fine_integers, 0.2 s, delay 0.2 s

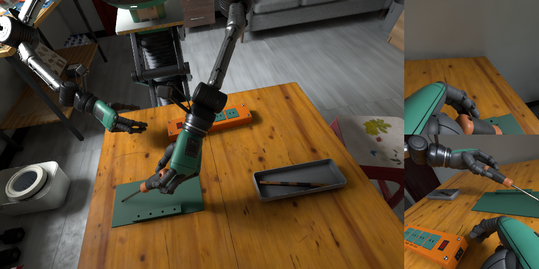R 450 -65 765, -24 80 -55, 96 28 -2, 84, tips 15 -3 124, 24 96 125, 6 96 125, -10 40 66, -21 39 60. L 709 12 799, -2 -70 -72, -100 2 1, 25, tips 16 -28 125, 24 -66 125, 6 -69 126, -10 -41 60, -21 -39 55. Base. Camera 969 127 1237, -64 1 -77, 13 99 -10
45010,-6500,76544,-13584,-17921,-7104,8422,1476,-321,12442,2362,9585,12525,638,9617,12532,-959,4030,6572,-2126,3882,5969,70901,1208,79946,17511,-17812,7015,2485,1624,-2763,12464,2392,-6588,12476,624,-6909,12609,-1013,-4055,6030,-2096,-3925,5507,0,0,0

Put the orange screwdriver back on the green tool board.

45021,-6519,76548,-13585,-17923,-7105,8416,1483,-337,12442,2367,9666,12523,637,9598,12533,-961,4042,6559,-2076,3889,5913,70666,3043,77040,18308,-18568,6119,977,1727,-3468,12362,2320,-6433,12433,624,-6413,12510,-1025,-4119,5965,-2078,-3967,5443,-2,-3,0
